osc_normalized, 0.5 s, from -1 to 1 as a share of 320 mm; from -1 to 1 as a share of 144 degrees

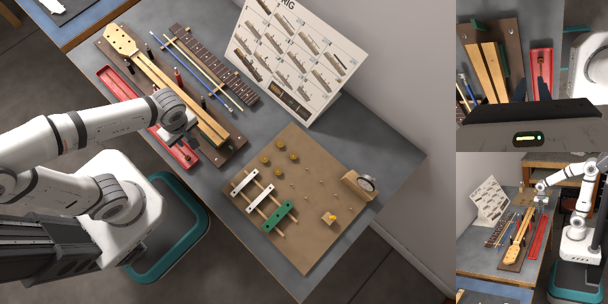R 354 -38 76, 0 -1 -100, -100 0 0, 23. Camera 251 -363 891, 20 23 -95, 72 -70 -2

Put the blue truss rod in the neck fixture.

[0.258, 0.289, 0.159, 0.001, 0.002, -0.004, 0.59]
